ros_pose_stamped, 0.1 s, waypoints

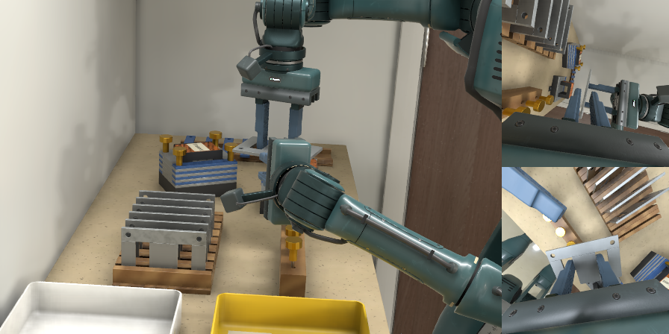R 417 -97 175, -1 0 -100, 85 -52 0, 40. L 446 -8 168, 11 -98 -13, -3 -14 99, 17. Base. Camera 646 1118 553, -15 -94 -32, -99 14 5
right_pose: {position: {x: 0.4169, y: -0.0974, z: 0.1752}, orientation: {x: 0.873, y: 0.488, z: -0.004, w: 0.000}}
right_gripper: {position: 0.0397}
left_pose: {position: {x: 0.4461, y: -0.0082, z: 0.1675}, orientation: {x: 0.753, y: 0.023, z: 0.053, w: 0.656}}
left_gripper: {position: 0.0169}
base: {forward: 0.0000, left: 0.0000, turn_left: 0.000}

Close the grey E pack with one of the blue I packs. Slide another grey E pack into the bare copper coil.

right_pose: {position: {x: 0.4007, y: -0.1489, z: 0.1658}, orientation: {x: 0.959, y: 0.284, z: -0.006, w: -0.002}}
right_gripper: {position: 0.0274}
left_pose: {position: {x: 0.4845, y: -0.0142, z: 0.1687}, orientation: {x: 0.861, y: -0.008, z: 0.121, w: 0.493}}
base: {forward: -0.0005, left: -0.0003, turn_left: 0.000}
